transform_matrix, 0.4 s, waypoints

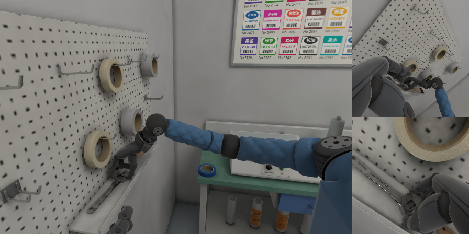R 642 -278 331, 2 3 -100, 100 2 2, 16, tips 17 38 124, 29 105 124, 6 36 73, -18 106 121. L 389 103 542, -18 -98 -13, -98 18 -3, 96, tips 17 13 122, 29 -106 124, 6 -107 125, -18 -107 121. Camera 334 275 762, 22 -92 -33, -97 -23 -1
right matrix: -0.018 1.000 0.020 0.642 0.999 0.017 0.033 -0.278 0.033 0.020 -0.999 0.331; gripper: 0.016; thumb: 0.017 0.038 0.124; index: 0.029 0.105 0.124; middle: 0.006 0.036 0.073; ring: -0.018 0.106 0.121
left matrix: -0.056 -0.982 -0.178 0.389 -0.118 0.184 -0.976 0.103 0.991 -0.034 -0.126 0.542; gripper: 0.096; thumb: 0.017 0.013 0.122; index: 0.029 -0.106 0.124; middle: 0.006 -0.107 0.125; ring: -0.018 -0.107 0.121

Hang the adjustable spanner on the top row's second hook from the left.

right matrix: -0.017 1.000 -0.019 0.644 0.999 0.018 0.032 -0.277 0.032 -0.019 -0.999 0.324; gripper: 0.014; thumb: 0.017 0.041 0.122; index: 0.029 0.110 0.122; middle: 0.006 0.035 0.073
left matrix: -0.058 -0.982 -0.178 0.389 -0.117 0.184 -0.976 0.103 0.991 -0.035 -0.126 0.542
